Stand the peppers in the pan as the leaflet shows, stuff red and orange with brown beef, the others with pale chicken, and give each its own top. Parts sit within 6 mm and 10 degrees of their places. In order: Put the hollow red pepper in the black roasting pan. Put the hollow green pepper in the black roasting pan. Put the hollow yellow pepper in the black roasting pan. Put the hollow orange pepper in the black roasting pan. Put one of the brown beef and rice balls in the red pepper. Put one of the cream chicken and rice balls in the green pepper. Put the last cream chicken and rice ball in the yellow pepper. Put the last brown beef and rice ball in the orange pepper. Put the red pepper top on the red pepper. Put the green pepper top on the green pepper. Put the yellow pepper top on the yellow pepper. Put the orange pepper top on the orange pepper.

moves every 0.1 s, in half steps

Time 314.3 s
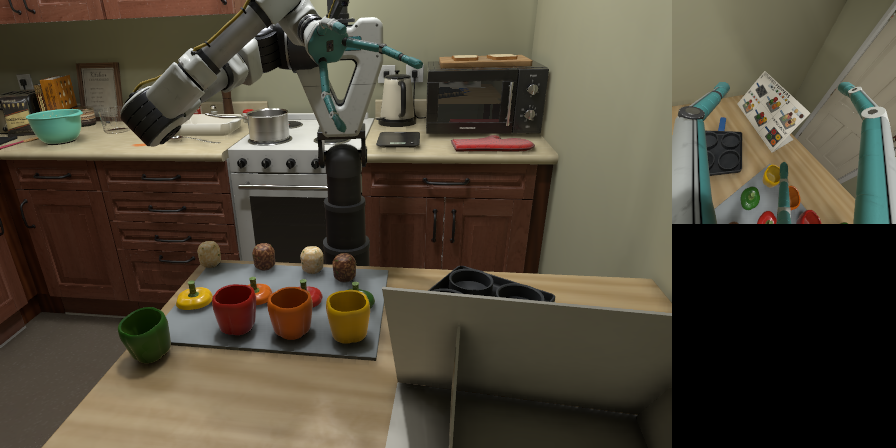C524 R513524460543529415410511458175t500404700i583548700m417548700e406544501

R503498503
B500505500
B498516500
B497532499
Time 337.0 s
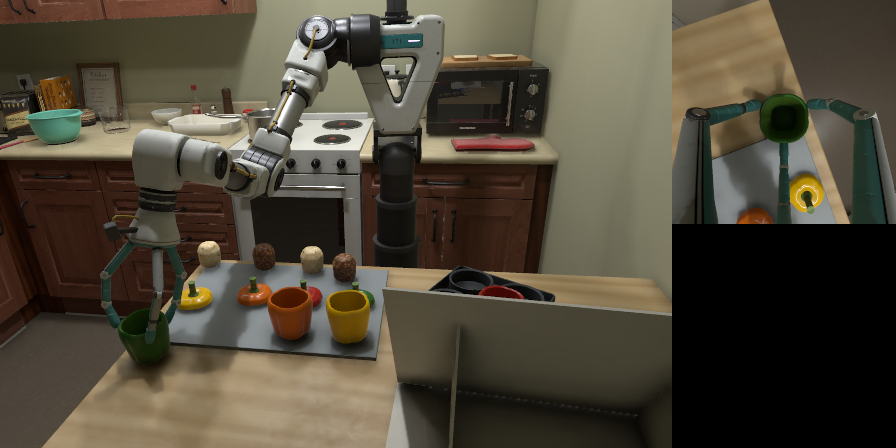C524 R415618423481595474447513584080t500454699i540523699m460523699e454583523

Ri496498500
Rt500501500i498499500m503499500
Rt500505499i493496499m509495499
Rt500510499i487492498m514492498
Rt500512499i485491498m514492498
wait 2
R503482503
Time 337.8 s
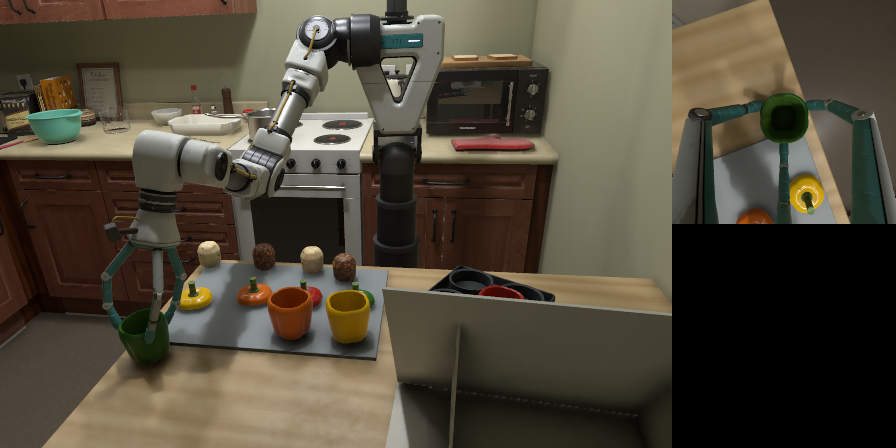C524 R415618423481595474447513584074t500457699i537522699m462522699e454583523

R509464504500498500500e490488494
R528438507498494499500
R554420511498490499500
R584414516499484497500
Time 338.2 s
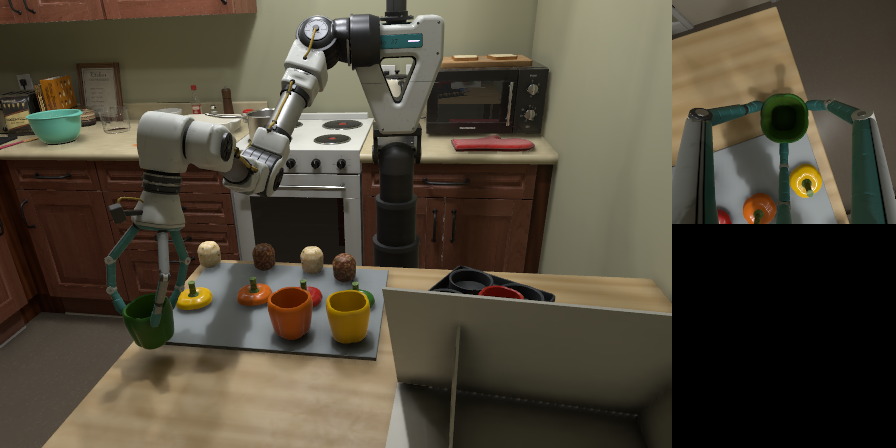C524 R420609423482594472445514582073t500458699i537522699m462522699e454582523

R606420520499480497500
R620430522498476499500e533510494
R628442525498472499500e534512496
R630448524498470499500e488502508
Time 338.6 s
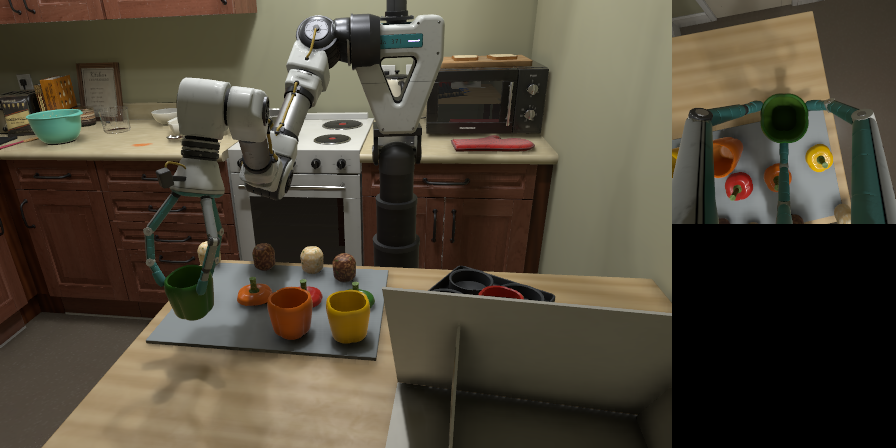C524 R440598427487594469434515573073t500458699i537522699m462522699e459584522

R632456524499468497500e446488517
R634464525499468497500e422476519
R635470528499466497500e435474511
R637474528500464496500e463480502
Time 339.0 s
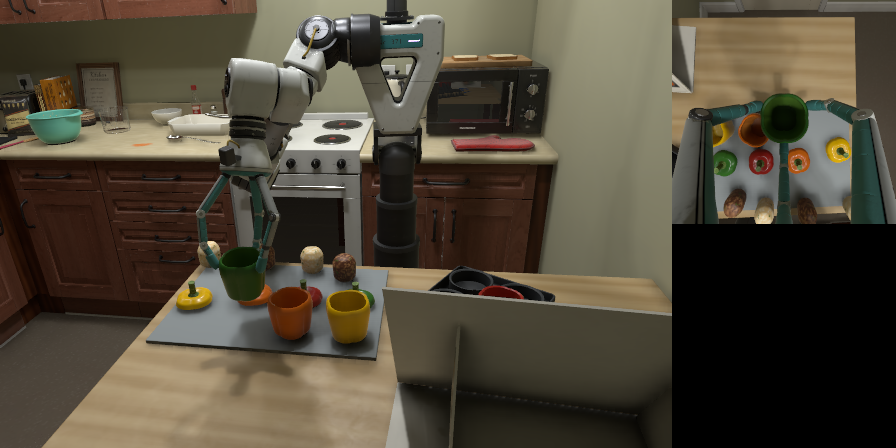C524 R462592430493594466421516560073t500458699i537522699m462522699e451582524

R638476526500464496500e485486494
R638480526498462495500e493486491
R639480525497462497500e508490486
R639484525497460497500e521496485
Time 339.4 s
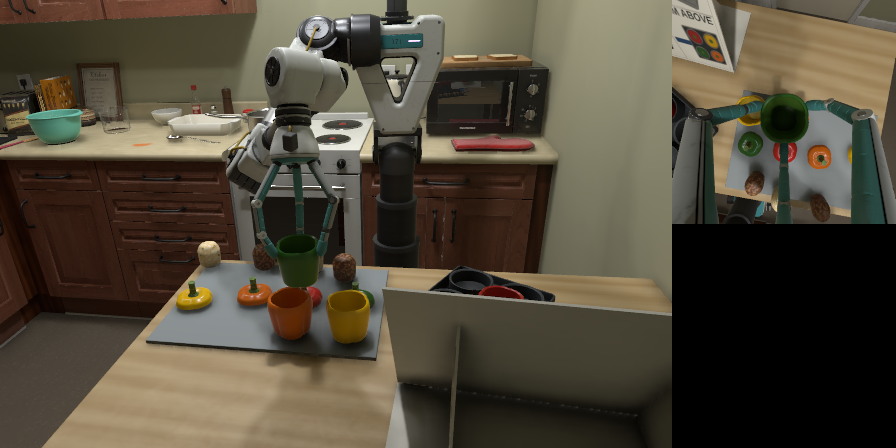C524 R485589434501593464411517542073t500458699i537522699m462522699e450580523

R639486525497460497500e538502481
R639488525497460497500e544506481
R639490525497462497500i487491498m514492498e547506480
R639494525497462497500
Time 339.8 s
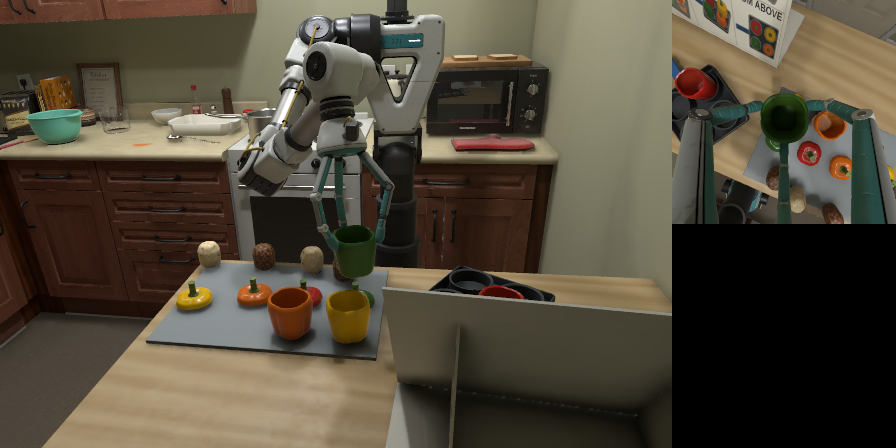C524 R508588438511593464404519520073t500458699i537522699m462522699e457580519

R639496525497462497500
R639498525497462497500
R639500525499464497500
R639504525498464499500e556498479
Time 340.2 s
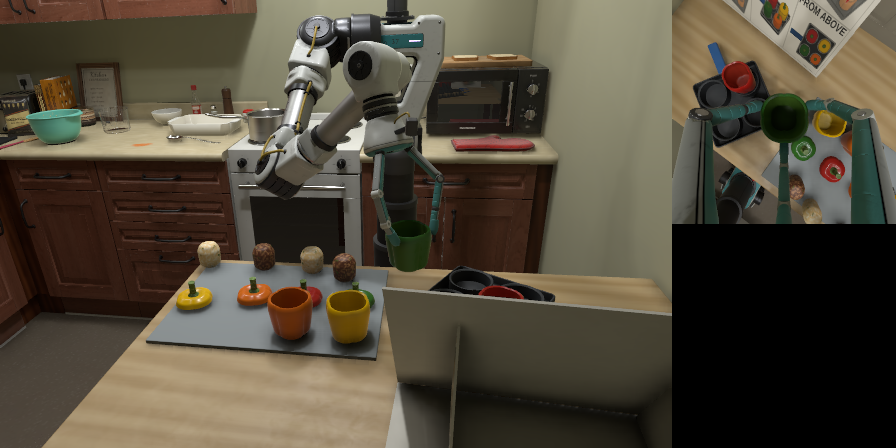C524 R532588442519592466402520499073t500458699i538521699m463522699e467581516

R639506525496466499500e555496481
R637510524496468499500e556496483
R637512524497470497500e562498486
R637516524499472497500e565498487
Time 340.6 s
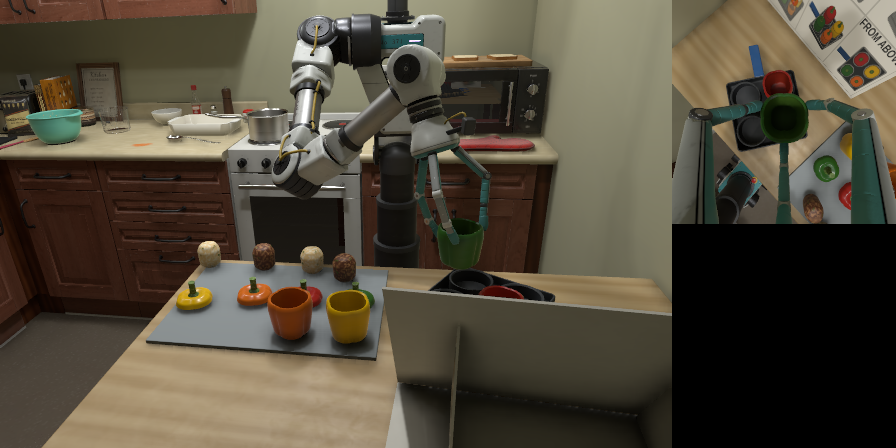C524 R555590446526591469404521481073t500458699i538521699m463522699e478580512

R637520524499474497500e566498490
R631524522498476499500
R623526521496480499500
R599524517496484499500
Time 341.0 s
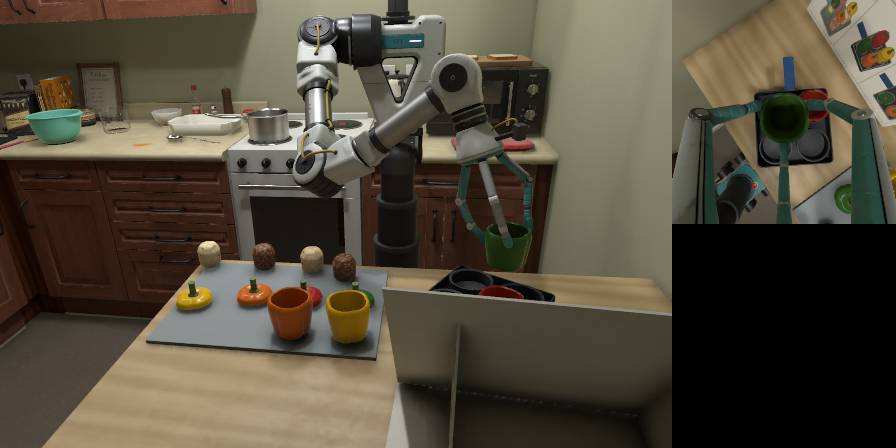C524 R574594449530591472407521469073t500458699i538521699m463522699e489580511

R571520515499490497500
R539510509
R517504505
hold
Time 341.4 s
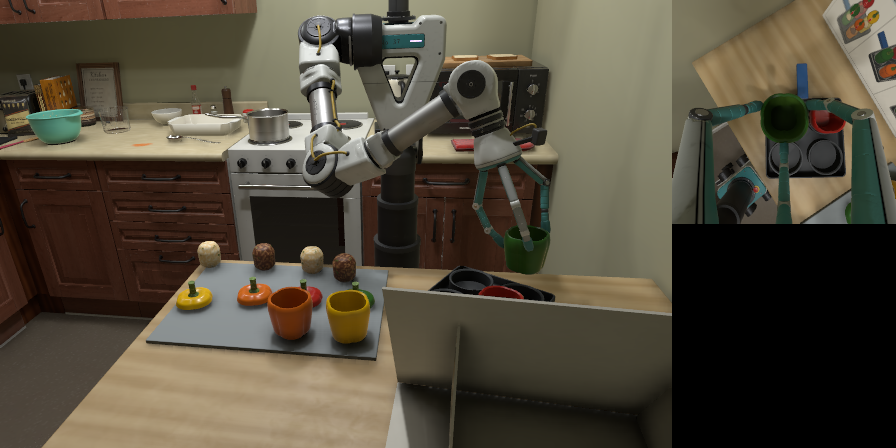C524 R583597451532591473409522465073t500458699i538521699m463522699e495580511

hold
hold
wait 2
R501510503500498500500
R502524501500496500500
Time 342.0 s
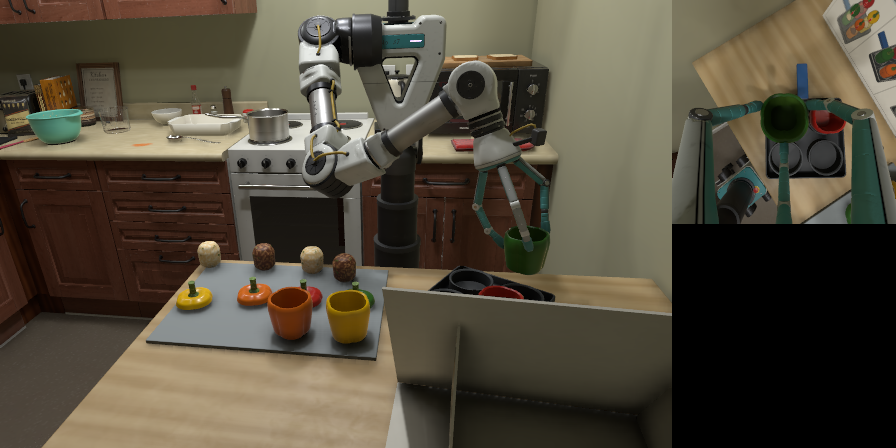C524 R583597451532591473409522465073t500458699i538521699m463522699e494580511

R500546500500492500500
R500562500500490500500e477516515
R502566501
R502564501
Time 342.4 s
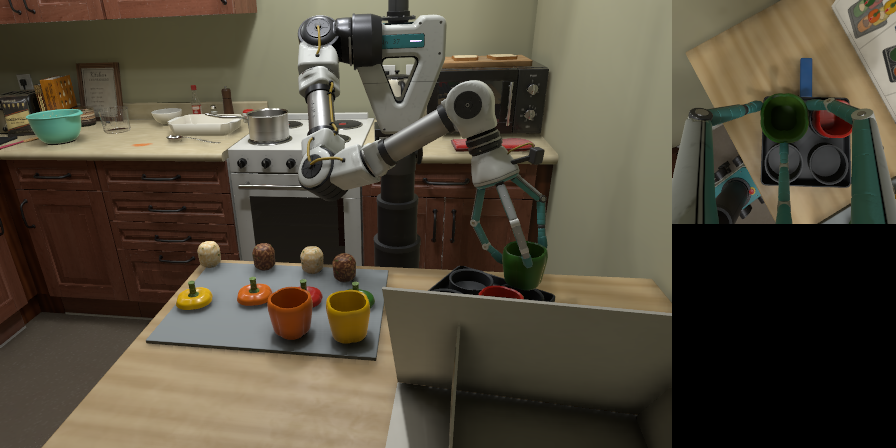C524 R583605451533591474410522461073t500458699i538521699m463522699e491583514

R502556501498498499500
R501548503
R501536503
R501530503t500507499i490493499m510494499
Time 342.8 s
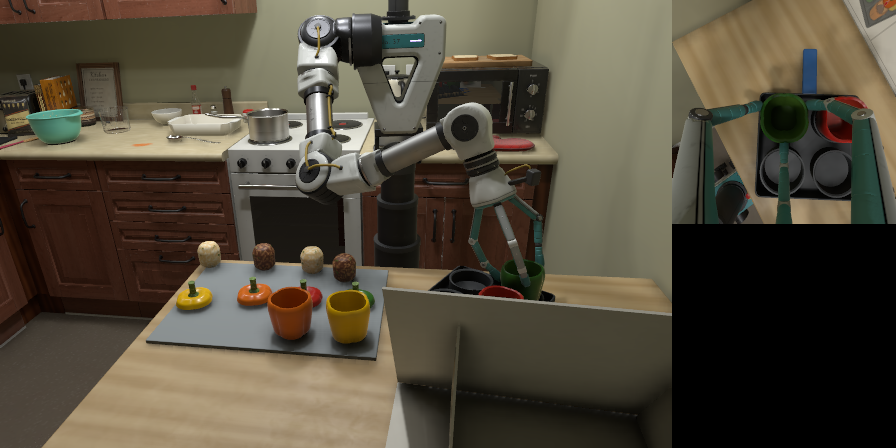C524 R583615451534590474411522460073t500458699i538521699m463522699e490586517

R504518501499500502500t500502500i497498500m503498500
R504510501t500499500i501500500m499500500
Rt500499500i501501500m499501500
Rt500499500i501501500m498501500
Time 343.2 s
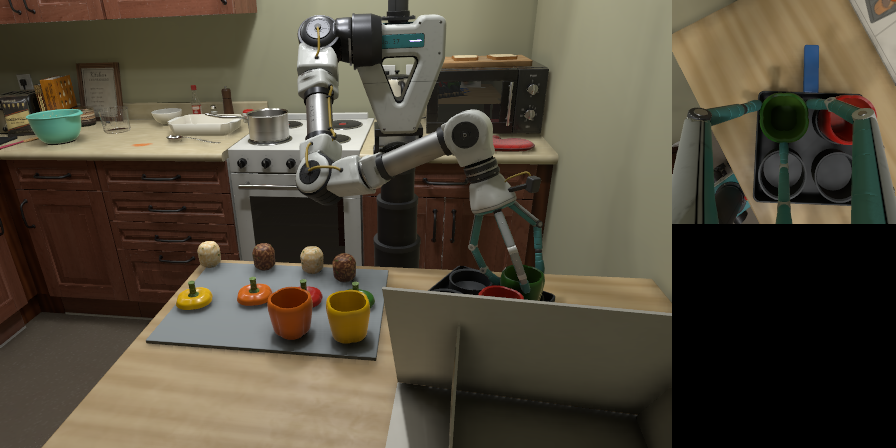C524 R583617450533591474411521460077t500456699i539522699m461522699e490587518

Rt500498500i501501500m498501500
Rt500498500i502501500m498501500
hold
Ri501500500
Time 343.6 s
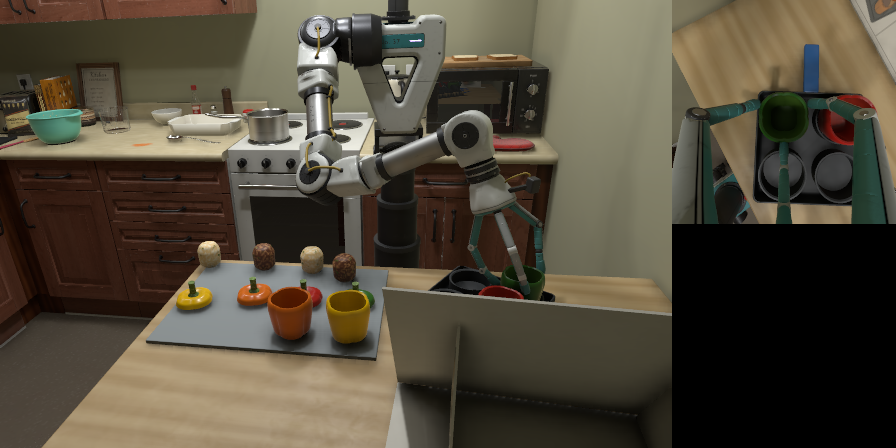C524 R583618450533591474411521460081t500453699i541523699m459524699e490587518

R501490503
R501474503
R496450500500502500500t500494500i504503500m495503500e497482481
R484426498500504500500i505504500
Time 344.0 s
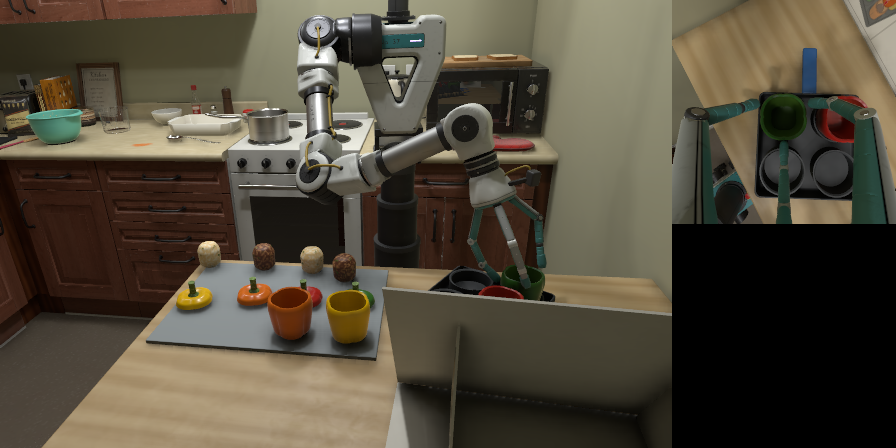C524 R583613450533591474411521460087t500450699i543524699m457525699e490586517

R456420491500512500500t500495500i504503500
R420432484500520500500m498501500
R392452479500530500500
R377468475502538501500e440504511
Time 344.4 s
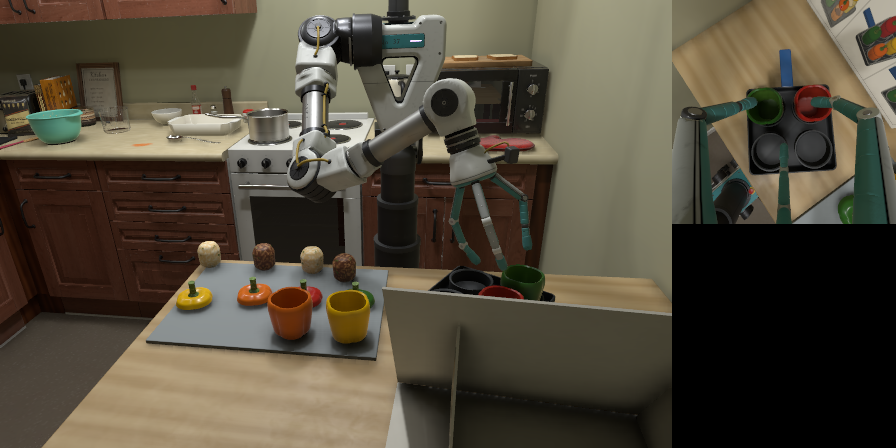C524 R569603447531590470407522471093t500447699i546526699m454527699e485584515

R375478474502544501500e441506513
R377484475501546503500e445506515
R382488477499548502500e452508518
R385490476499548502500e457506517
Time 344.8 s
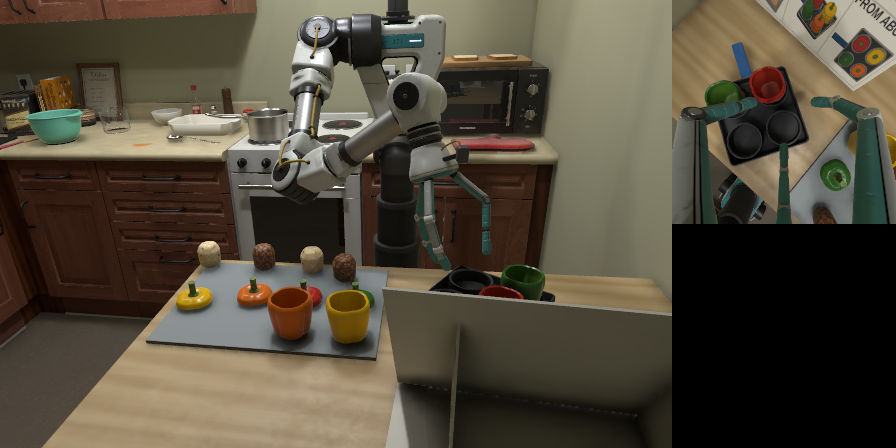C524 R551600443523591465403522493093t500447699i546526699m454527699e476585517

R385492476499550502500e459506516
R385496476501548503500e460504514
R381498475502548501500e459504516
R377498473500546500500e457500515
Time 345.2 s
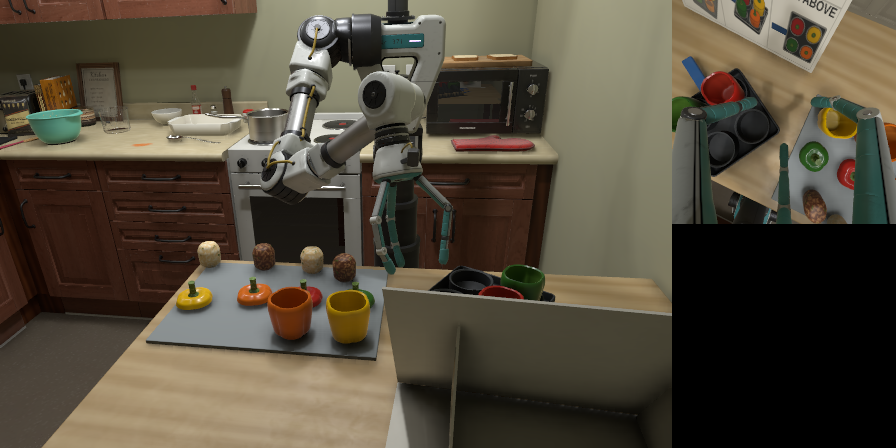C524 R527600437511591460405522524093t500447699i546526699m454527699e469586520

R377500473499544502500e455500517
R379504474499538502500e455498517
R395506478499530502500e460498514
R419506483499520502500e467498513
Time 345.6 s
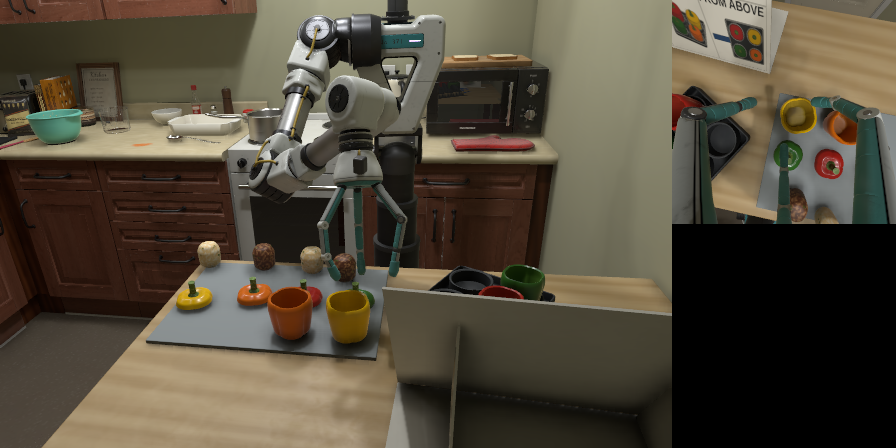C524 R507601433502591458412522543093t500447699i546526699m454527699e462586523

R451504489499512502500e477498508
R476500495
hold
hold
hold
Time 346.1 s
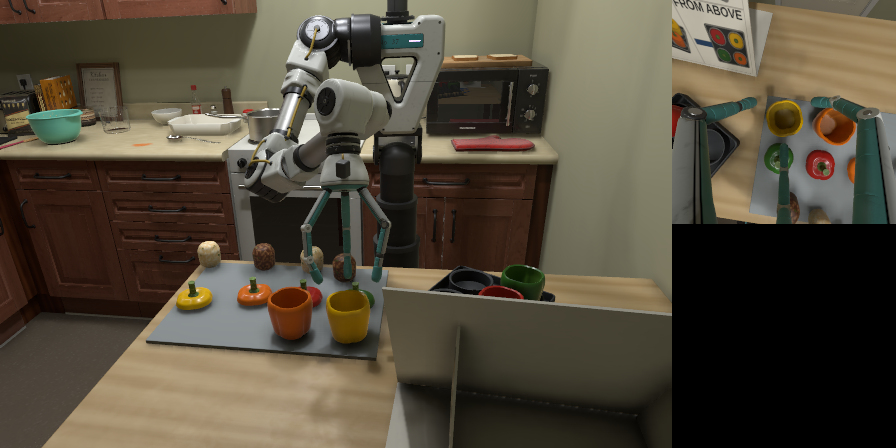C524 R502601431500591458414521546093t500447699i546526699m454527699e459586524

R502508501
R502522501
R502540501
R501554503
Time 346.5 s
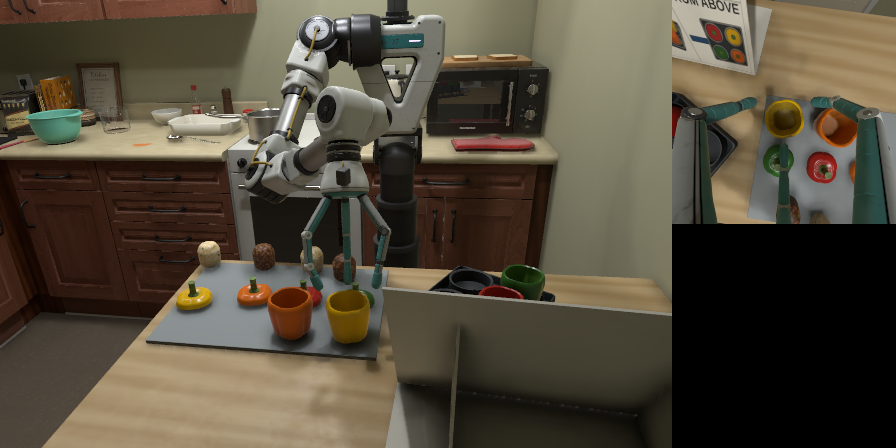C524 R502605431500591458414521546094t500447699i546526699m454527699e459587525

R501558503
R501556503t500503500i497499500m502499500e490516524
R502544501i497498500m503498500e491510518
R502532501t500507500i491495500m509495500
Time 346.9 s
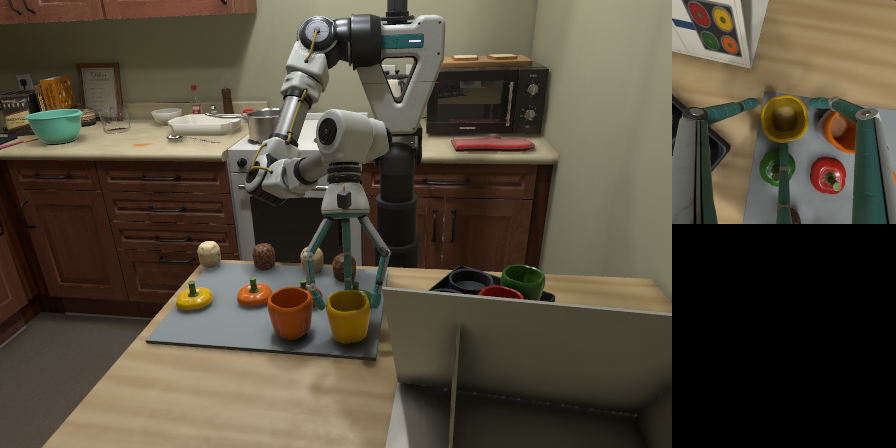C524 R502615431500591458414521546088t500450699i543525699m456525699e458590529

R502518501t500504500i497498500m503498500
Rt500505500i496498500m504497500
R501502503t500505500i496498500m500499500
R501502503t500505500m501500500
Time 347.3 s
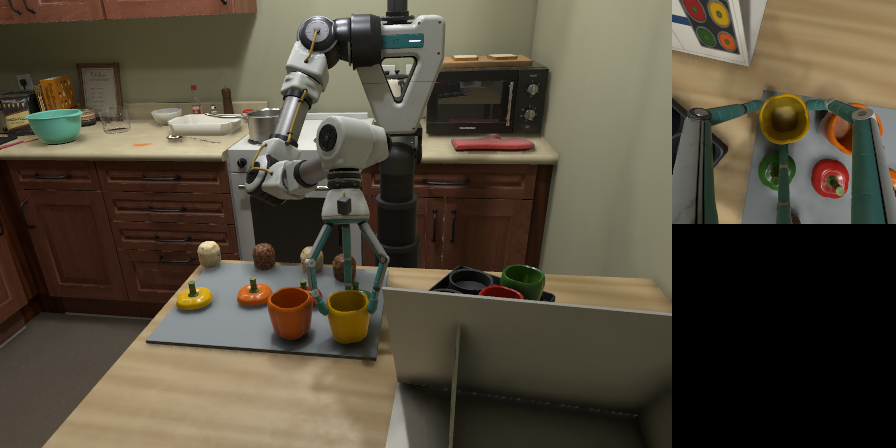C524 R502617431500591458414521546077t500456699i538522700m460523699e458591530

Rt500505500i499500500m500501500
Rt500503500i496498500m505498500
Rt500507499i490494499m511493499
Rt500511498i484490497m515491498
Ri484491497
hold
R504490501
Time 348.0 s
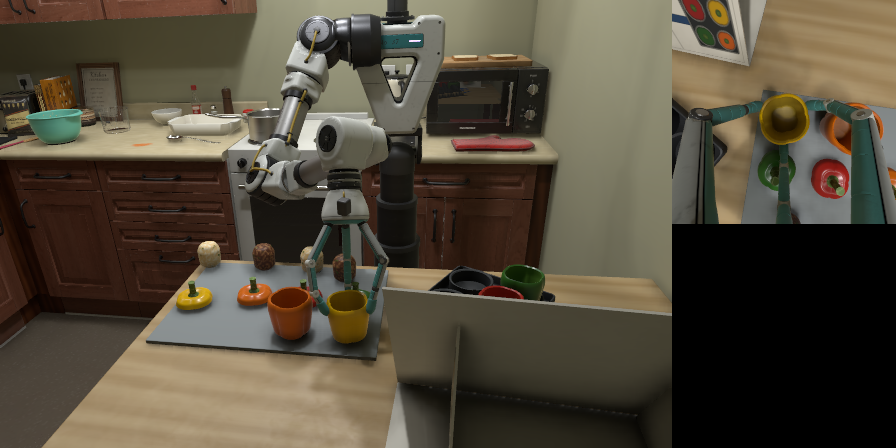C524 R502617431500591458414521546073t500459699i537521699m462522699e458591530

R506474502
R520454508500492500500
R547436518500480500500
R573430529500468500500e511482472
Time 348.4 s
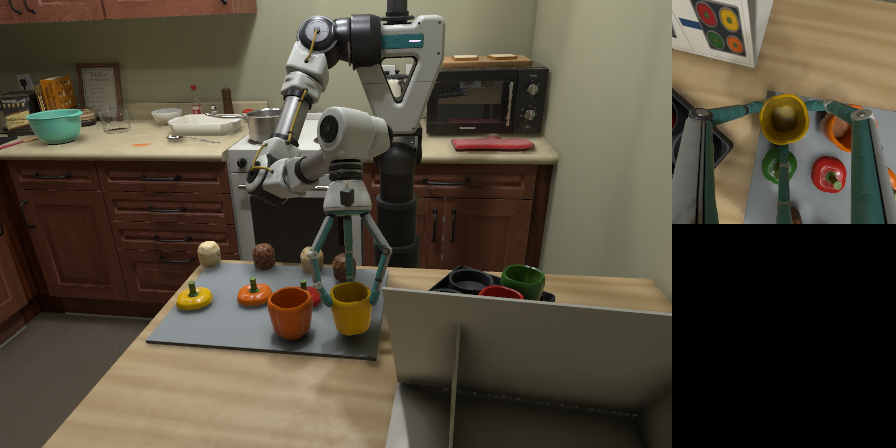C524 R505612432501591458412521543072t500459699i536521699m462522700e459590528

R590434533500458500500e511480472
R594444535500454500500e513482473
R594452535500452500500e514484475
R594460535500450500500
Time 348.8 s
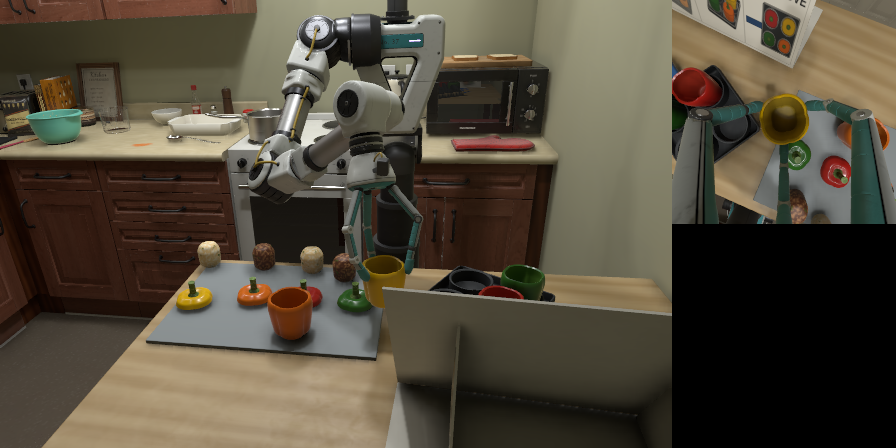C524 R520602437512591460404521520072t500459699i536521699m462522700e462587524

R594464535500450500500
R599470537501450498500
R605478539501454498500
R597484536501462498500
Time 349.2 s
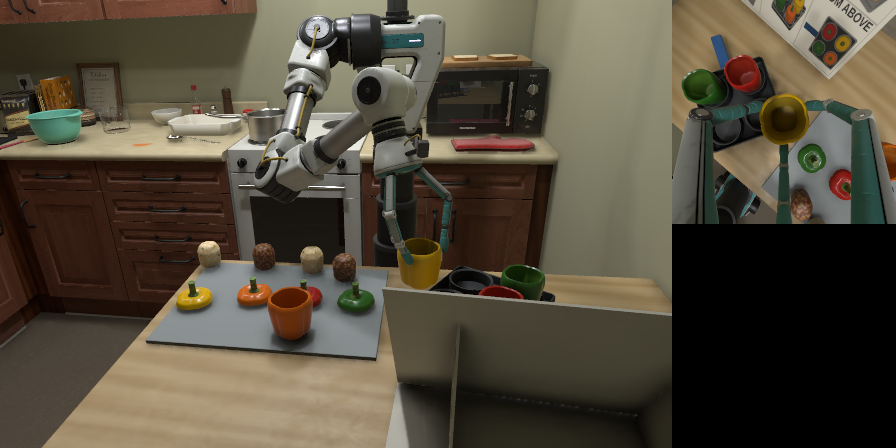C524 R536597443522591465403521493072t500459699i536521699m462522700e467585520

R581492530500472500500e526494484
R555498519500482500500i487491498m515493498
R528500511
hold
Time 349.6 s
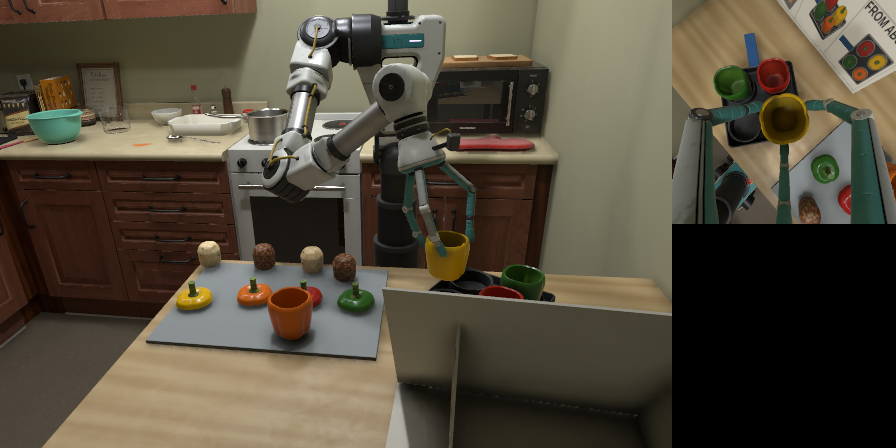C524 R548597447527591468404521480072t500459699i537521699m463523700e471584518

R503498503
Ri485493498m513491498
hold
R501500503
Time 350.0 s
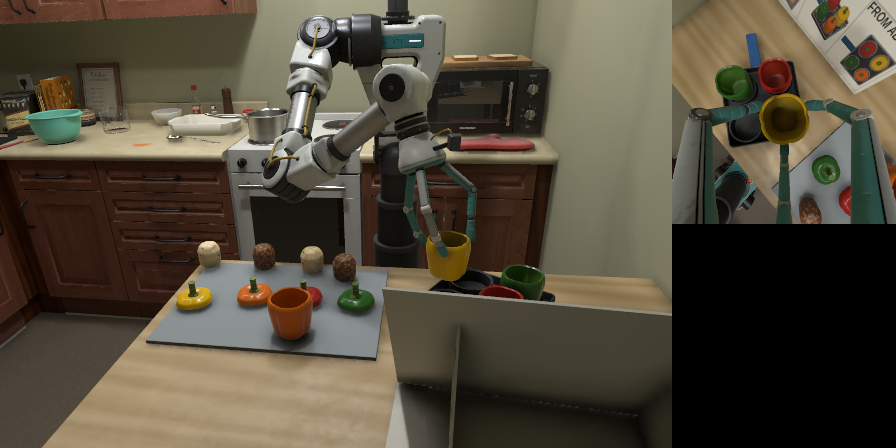C524 R548597448527591468405521479072t500459699i536521699m462522700e471584518

R501510503
R502524501i487491498
R502544501
R502560501
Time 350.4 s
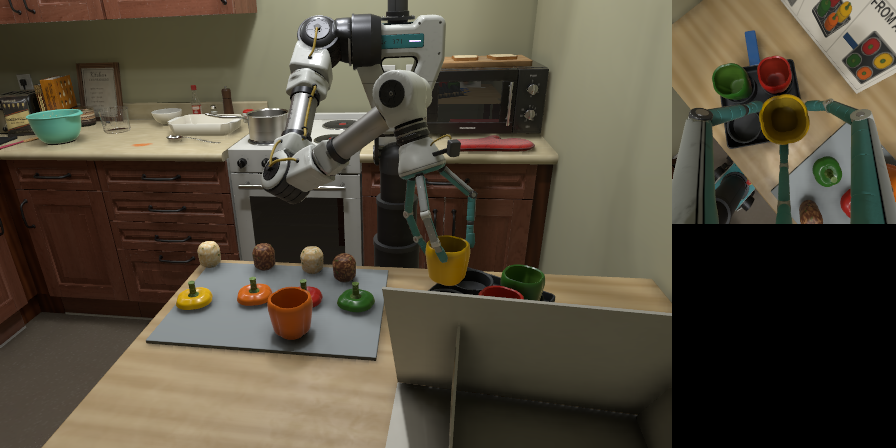C524 R548600447527591468404521480072t500459699i536521699m462522700e470586519

R504568501
R503564503
R503556503
R501548503e487514521
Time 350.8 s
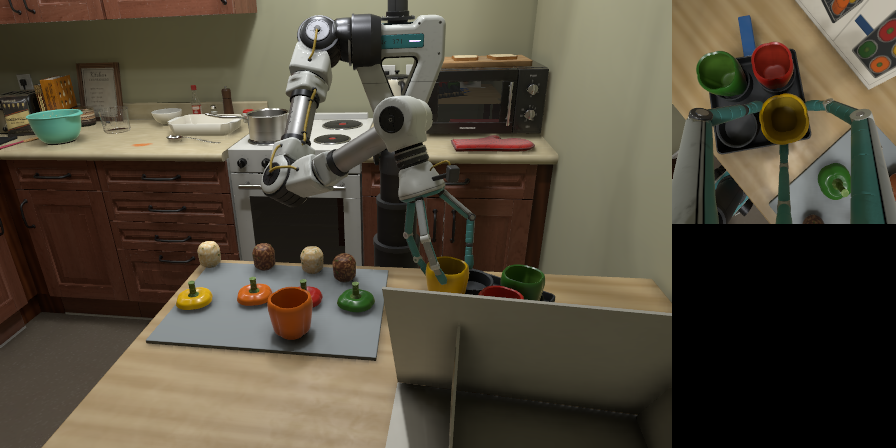C524 R548611447527591468404521480072t500459699i536521699m462522700e469590524

R502538501e488508515
R502528501t500507499i490494498m511494498
R504516501t500502500i497498500m504498500
R503508503t500499500i501500500m499500500
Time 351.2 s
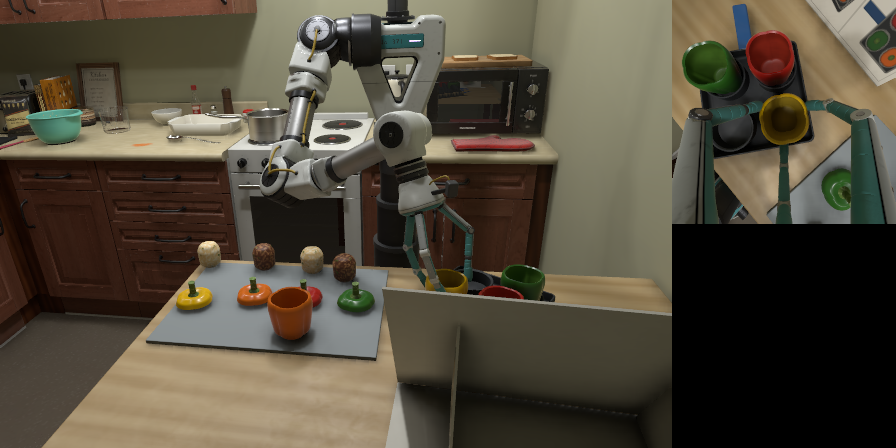C524 R548617447527591468405522480073t500458699i537521700m462522700e468591526

Rt500499500i501501500m499501500
R501500503t500498500i501501500m498501500
Rt500498500i501501500m498501500
Rt500497500i502501500m497501500
Ri502501500m499500500
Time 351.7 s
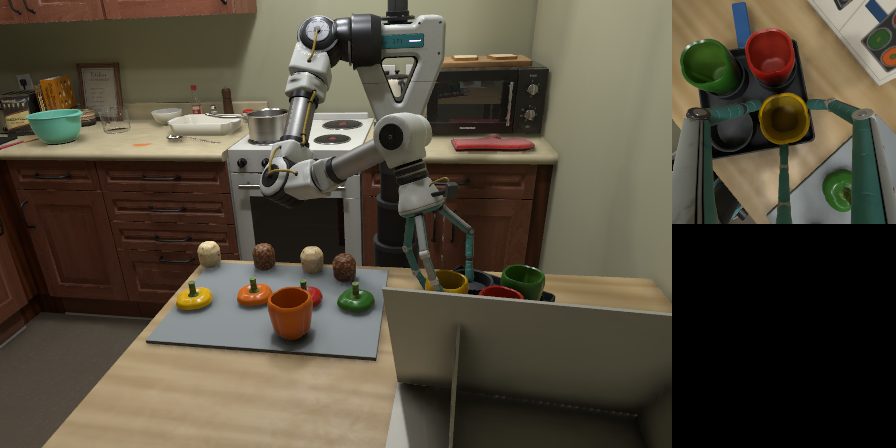C524 R548618447527591468405522480080t500454699i540523700m459524700e468591527

Rt500498500i502501500
R502490501
R502476501
R497452501t500494501i505503500m496503500
R487426499m495503500
